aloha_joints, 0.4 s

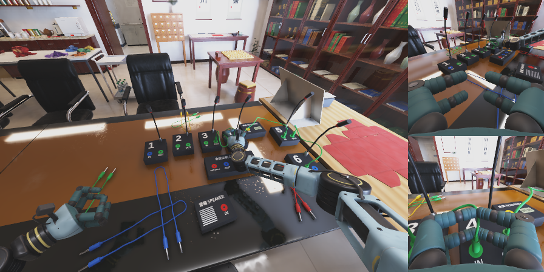R joints 58 31 -91 77 147 54 22, 694 -165 98, 99 -5 -11, -5 -100 2, 0, tips 19 -6 108, 19 7 109, -19 4 108, -19 -5 108. L joints -52 10 45 134 115 -61 11, 323 304 163, 78 -60 -17, -61 -79 -1, 24, tips 19 20 109, 19 -20 109, -19 -20 109, -19 20 109. Torso joints 652. Base. Head 0 44. Camera 133 1 597, 72 -1 -69, -1 -100 0
[-0.901, 0.176, 0.779, 2.344, 2.005, -1.063, 0.188, 0.22, 0.019, 0.020, 0.109, 0.019, -0.020, 0.109, -0.019, -0.020, 0.109, -0.019, 0.020, 0.109, 1.011, 0.545, -1.582, 1.345, 2.565, 0.944, 0.391, 0.00, 0.019, -0.006, 0.108, 0.019, 0.007, 0.109, -0.019, 0.004, 0.108, -0.019, -0.005, 0.108, 0.652, 0.000, 0.000, 0.000, -0.008, 0.760]

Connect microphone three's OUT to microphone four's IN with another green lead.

[-0.901, 0.178, 0.779, 2.346, 2.004, -1.061, 0.192, 0.22, 0.019, 0.020, 0.109, 0.019, -0.021, 0.109, -0.019, -0.020, 0.109, -0.019, 0.020, 0.109, 0.997, 0.542, -1.589, 1.335, 2.546, 0.946, 0.408, 0.00, 0.019, 0.000, 0.104, 0.019, -0.004, 0.100, -0.019, -0.004, 0.100, -0.019, 0.004, 0.100, 0.651, 0.000, 0.000, 0.000, -0.008, 0.760]
